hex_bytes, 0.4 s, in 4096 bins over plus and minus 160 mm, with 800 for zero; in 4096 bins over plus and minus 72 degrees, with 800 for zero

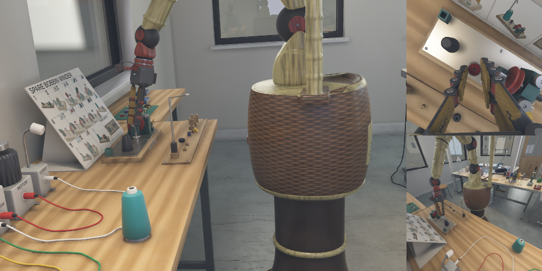R -255 366 1532, -23 97 -12, -47 0 88, 24. Base. Camera 471, -2 28 96, 100 7 0

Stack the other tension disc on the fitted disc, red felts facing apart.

7EB7FF838800800800DCE800800800
